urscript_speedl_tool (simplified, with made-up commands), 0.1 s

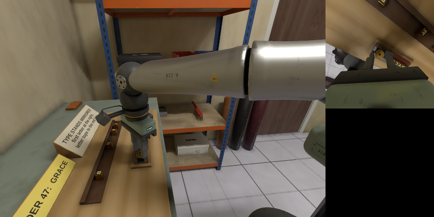R -74 315 350, 0 100 0, -67 0 74, 32. Camera 376, -1 44 90, 100 2 0

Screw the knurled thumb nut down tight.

speedl(in_tool([0.004, -0.002, 0.020, -0.02, 0.01, -2.19]), a=5)
rq_move(180)
